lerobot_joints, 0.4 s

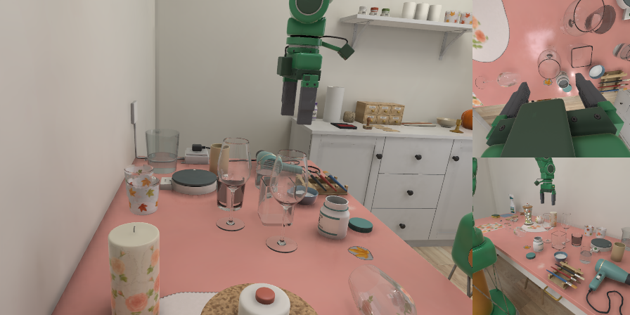R joints 17 6 0 24 0 23 -19, 561 -155 310, 0 0 -100, 4 -100 0, 94. Camera 786 524 413, -15 -95 -28, -99 13 7
{"j1.pos": 17.1, "j2.pos": 5.6, "j3.pos": -0.4, "j4.pos": 23.5, "j5.pos": 0.5, "j6.pos": 23.0, "j7.pos": -19.3, "grip.pos": 100}

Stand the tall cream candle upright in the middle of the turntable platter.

{"j1.pos": 11.2, "j2.pos": 7.9, "j3.pos": -1.9, "j4.pos": 21.5, "j5.pos": 4.5, "j6.pos": 22.2, "j7.pos": -14.9, "grip.pos": 100}
